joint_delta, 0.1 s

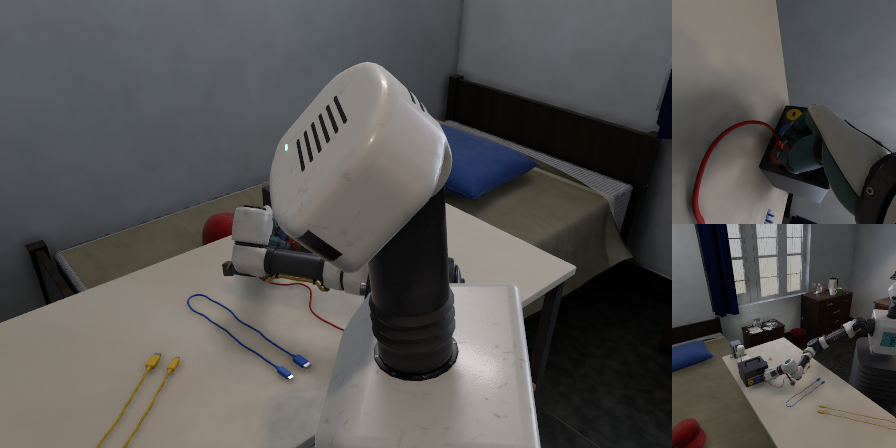R joints 10 57 78 0 -76 24, 367 -739 40, -48 -55 -69, 75 -66 0, 0, tips 16 37 124, 16 57 126, 7 45 63, -10 43 56, -22 42 51. Torso joints 244. Base. Camera 30 368 767, 16 -85 -51, -98 -18 -1

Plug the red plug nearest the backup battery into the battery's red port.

R497502498501502502500t501528486i506469484m500500500r500501500l500499500 B500500500
